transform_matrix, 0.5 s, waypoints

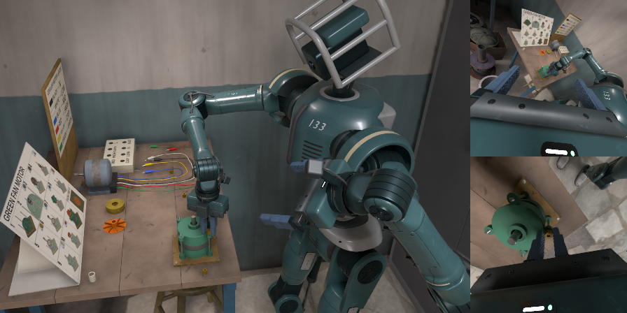R 375 -62 108, 0 1 -100, -76 66 0, 18. L 346 343 505, 39 -81 -43, -72 -56 40, 110. Base. Camera 653 940 973, -29 -81 -51, -94 34 0
right matrix: -0.655 -0.755 0.005 0.375 -0.755 0.655 0.007 -0.062 -0.008 0.001 -1.000 0.108; gripper: 0.018
left matrix: 0.567 -0.723 0.394 0.346 -0.151 -0.562 -0.813 0.343 0.809 0.402 -0.428 0.505; gripper: 0.110
base: 0.000 0.000 0.000

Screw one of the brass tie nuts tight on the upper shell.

right matrix: -0.804 -0.594 0.006 0.375 -0.594 0.804 0.003 -0.063 -0.006 -0.001 -1.000 0.108; gripper: 0.007
